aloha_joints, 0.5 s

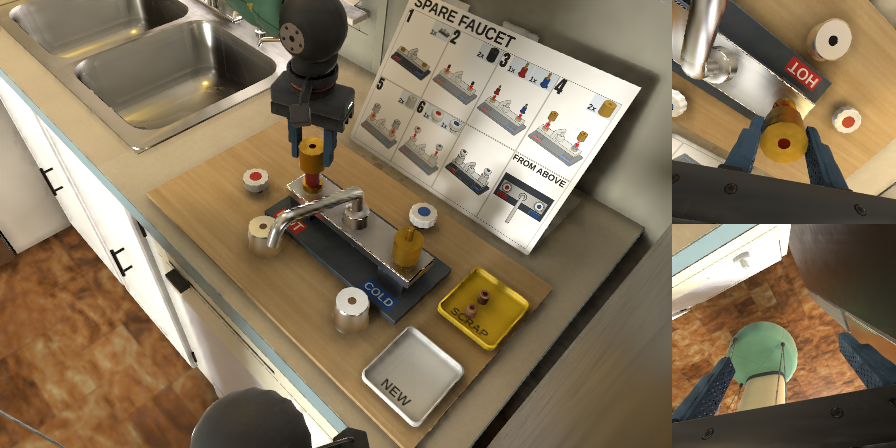R joints -7 27 -11 132 28 -115 29, 468 -276 981, 0 0 -100, 0 -100 0, 110. L joints 82 37 -103 102 -101 74 103, 746 116 1061, 0 0 -100, -59 81 0, 42. Torso joints 943. Base. Camera 451 -398 1575, 37 54 -75, 85 -53 3
[1.430, 0.650, -1.801, 1.780, -1.758, 1.289, 1.803, 0.38, -0.128, 0.479, -0.197, 2.304, 0.484, -2.011, 0.504, 1.00, 0.943, 0.000, 0.000, 0.000]

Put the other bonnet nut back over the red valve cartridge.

[1.395, 0.649, -1.784, 1.767, -1.784, 1.287, 2.328, 0.28, -0.129, 0.479, -0.197, 2.303, 0.484, -2.009, 0.504, 1.00, 0.943, 0.000, 0.000, 0.000]
